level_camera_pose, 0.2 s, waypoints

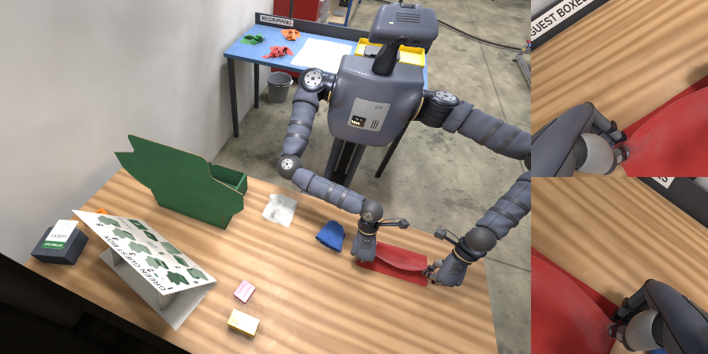R 393 913 410, 25 93 28, -21 33 -92, 0, tips 15 40 125, 22 52 126, 4 48 126, -13 47 122, -28 49 109. L 595 910 342, -4 94 35, 35 -32 88, 0, tips 15 -42 124, 22 -52 126, 4 -48 126, -13 -47 121, -28 -49 109. Base. Camera 962, 2 76 65, 100 -2 0
R598728353525593528479533408000t500500500i500500500m500500500r500500500l500500500 L649728335496594535535468588000t500500500i500500500m500500500r500500500l500500500 B500500500

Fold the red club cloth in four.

R597731350524592532477538410000t501515495i498490496m501495497 L648731333500592539533463587000t502487495i498511496m500505498l500499500
